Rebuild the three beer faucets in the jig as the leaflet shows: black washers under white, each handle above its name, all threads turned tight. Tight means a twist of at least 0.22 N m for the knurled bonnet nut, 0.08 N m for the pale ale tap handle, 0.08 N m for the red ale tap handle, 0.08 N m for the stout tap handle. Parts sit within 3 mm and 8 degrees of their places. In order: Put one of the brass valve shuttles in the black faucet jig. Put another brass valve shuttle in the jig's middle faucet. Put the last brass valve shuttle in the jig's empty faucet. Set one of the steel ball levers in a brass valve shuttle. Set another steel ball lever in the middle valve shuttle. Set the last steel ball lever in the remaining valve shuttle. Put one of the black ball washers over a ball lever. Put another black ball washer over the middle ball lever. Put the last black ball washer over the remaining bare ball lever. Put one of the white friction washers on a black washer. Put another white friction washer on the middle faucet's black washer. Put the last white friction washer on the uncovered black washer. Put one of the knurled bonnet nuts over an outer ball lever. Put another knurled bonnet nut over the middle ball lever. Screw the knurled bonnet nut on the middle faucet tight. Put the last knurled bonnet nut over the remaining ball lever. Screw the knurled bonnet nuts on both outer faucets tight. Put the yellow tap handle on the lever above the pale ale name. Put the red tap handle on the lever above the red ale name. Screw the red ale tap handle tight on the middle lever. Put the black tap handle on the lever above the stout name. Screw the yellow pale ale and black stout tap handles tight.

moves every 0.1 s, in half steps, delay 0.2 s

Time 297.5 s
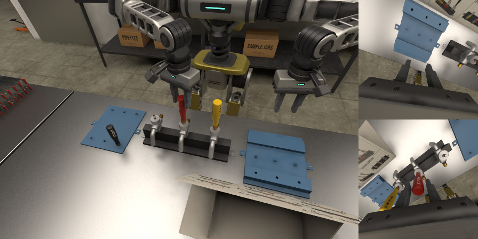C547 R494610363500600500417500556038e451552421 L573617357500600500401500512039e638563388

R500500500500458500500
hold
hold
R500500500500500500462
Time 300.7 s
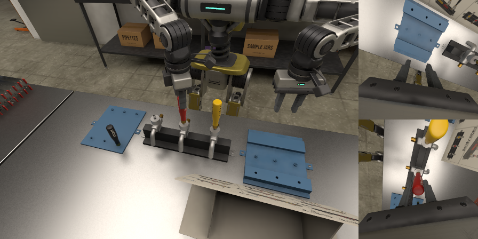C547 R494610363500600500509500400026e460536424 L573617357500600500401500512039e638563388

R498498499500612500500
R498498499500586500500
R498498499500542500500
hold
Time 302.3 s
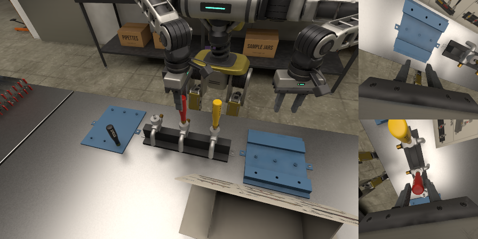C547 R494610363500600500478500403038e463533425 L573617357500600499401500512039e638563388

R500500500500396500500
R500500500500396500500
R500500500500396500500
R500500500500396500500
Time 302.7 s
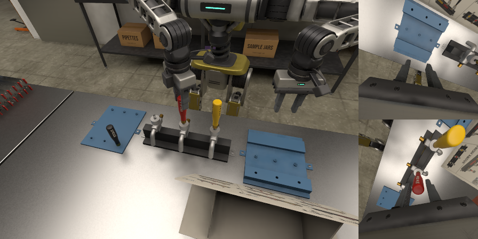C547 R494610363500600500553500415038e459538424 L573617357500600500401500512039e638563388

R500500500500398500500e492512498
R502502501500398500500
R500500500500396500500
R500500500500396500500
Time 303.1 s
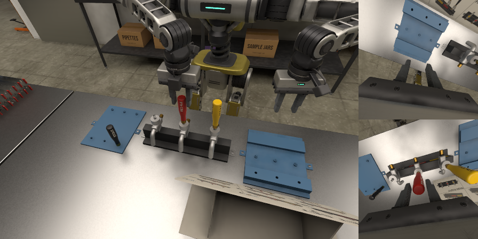C547 R494610363500600500597500476038e456541423 L573617357500600500401500512039e638563388

R500500500500396500500
R500500500500396500500
R500500500500396500500
R500500500500396500500e494510500
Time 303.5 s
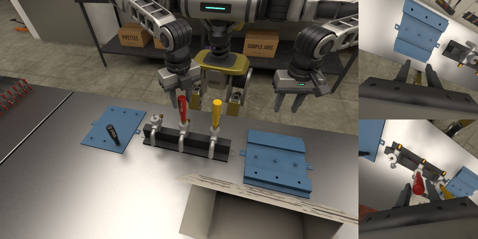C547 R494610363500600500585500552038e454545422 L573617357500600500401500512039e638563388

R500500500500396500500
R500500500500396500500
R502502501500396500500
R500500500500396500500
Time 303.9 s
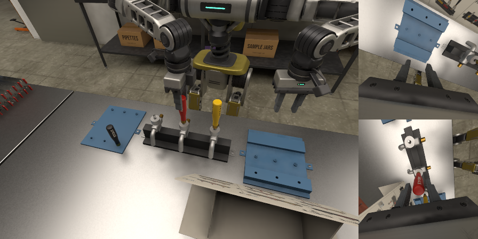C547 R494610363500600500524500597038e453548422 L573617357500600499401500512039e638563388

R500500500500398500500
R500500500500398500500e498506499
R500500500500396500500
R500500500500396500500
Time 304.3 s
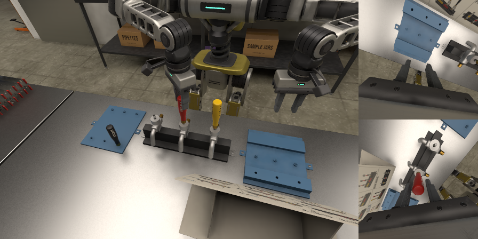C547 R494610363500600500449500586038e452551421 L573617357500600500401500512039e638563388

R500500500502396501500
R500500500502404501500
R500500500500440500500
R500500500500478500500
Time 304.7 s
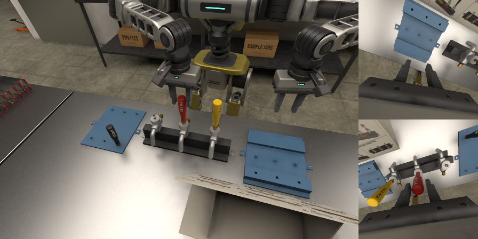C547 R494610363500600500403500526038e451553421 L573617357500600500401500512039e638563388

hold
R500500500500500500462
hold
hold
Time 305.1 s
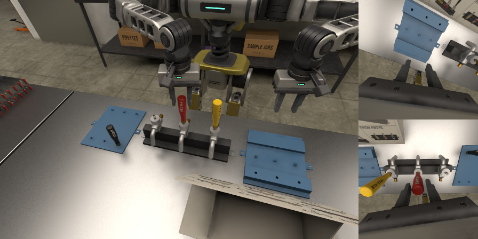C547 R494610363500600500400500508037e451554421 L573617357500600500401500512039e638563388

hold
R500502500500508500500
R500502500500546500500
R500500500500588500500
R500500500500608500500e503484503
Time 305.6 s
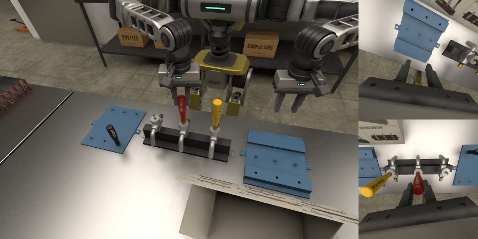C547 R494610363500600500401500510026e451554421 L573617357500600500401500512039e638563388

R498500499500612500500
R500500500500612500500
R500500500500612500500
R500500500500612500500
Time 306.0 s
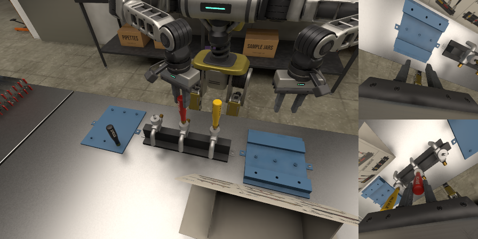C547 R494610363500600501433500574026e452552421 L573617357500600500401500512039e638563388

R500500500499612502500
R500500500499610502500e505480506
R498500499500610500500
R498500499500612500500
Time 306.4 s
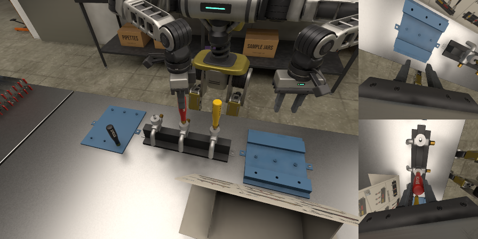C547 R494610363500600500511500599026e452550422 L573617357500600500401500512039e638563388

R500500500499612502500
R500500500499612502500
R498500499500612500500e511478504
R498500499500612500500
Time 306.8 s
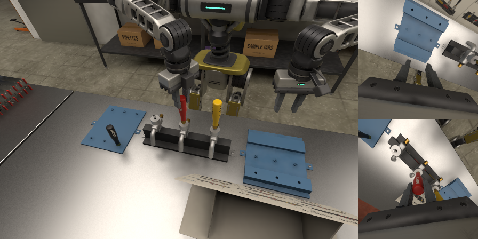C547 R494610363501600500574499567026e453546422 L573617357500600499401500512039e638563388

R500500500499612502500
R498500499500612500500
R498500499500610500500
R500500500502610501500
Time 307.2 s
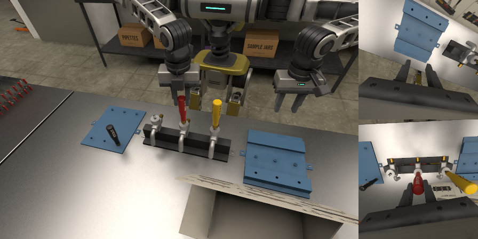C547 R494610363500600500598500479026e456542423 L573617357500600500401500512039e638563388

R498500499500612500500
R498500499500612500500e520476504
R498500499500612500500
R498498499500612500500
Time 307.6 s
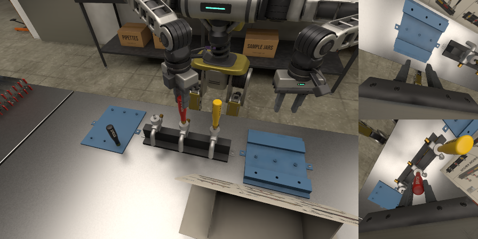C547 R494610363500600500550500413026e458538424 L573617357500600500401500512039e638563388

R498498499500612500500
R500498500500612500500
R498498499500604500500
R498498499500564500500
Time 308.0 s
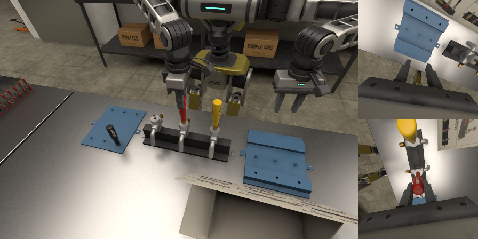C547 R494610363500600500469500405026e463534425 L573617357500600500401500512039e638563388

R498498499500524500500
hold
hold
R498498499500498500512
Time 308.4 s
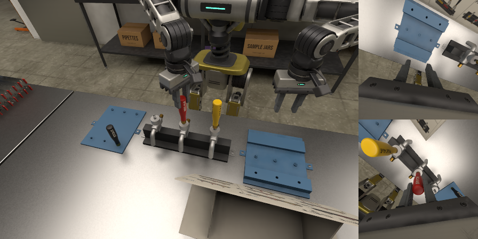C547 R494610363500600500427500431026e466531425 L573617357500600500401500512039e638563388

hold
hold
hold
R502502501500492500500
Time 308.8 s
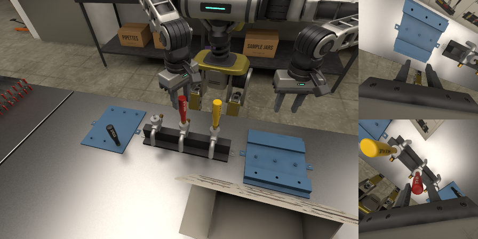C547 R494610363500600500427500432038e466531425 L573617357500600500401500512039e638563388

R502502501500454500500
R500500500500414500500
R500500500500396500500
R500500500500392500500
